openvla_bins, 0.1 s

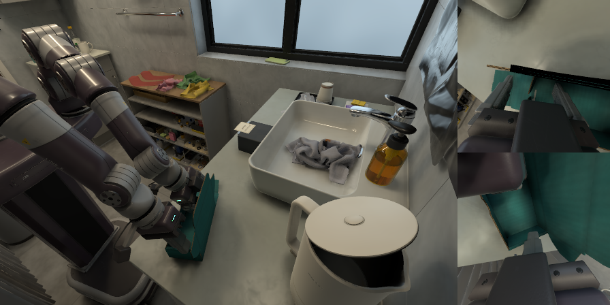R -108 226 520, 45 74 51, 87 -23 -43, 0. L -69 145 660, 51 55 66, -12 81 -58, 84. Base. Camera 559, -7 -76 -64

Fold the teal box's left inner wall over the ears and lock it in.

128 128 128 128 128 128 0 128 128 128 128 128 128 228 128 128 128
